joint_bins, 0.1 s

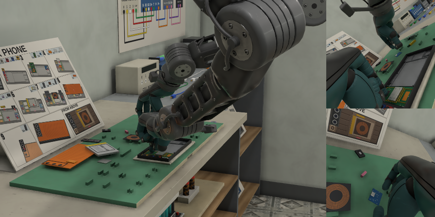R joints -50 15 -17 124 -40 -52 73, 216 -225 32, 3 5 -100, 85 -52 0, 19, tips 16 23 106, 17 70 107, 6 43 74, -10 40 66. L joints -49 12 -35 104 -14 8 -12, 134 -50 32, 38 -31 -87, -61 63 -49, 0, tips 21 -44 81, 17 -47 124, 6 -43 75, -10 -40 66. Torso joints 534. Base. Camera -336 1023 419, 37 -90 -24, -93 -38 -1

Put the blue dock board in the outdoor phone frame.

128 128 128 128 128 128 128 51 128 128 128 128 128 128 128 128 128 128 128 128 127 130 127 133 129 121 130 0 128 128 128 128 128 128 128 128 128 128 128 128 128 128 128 128
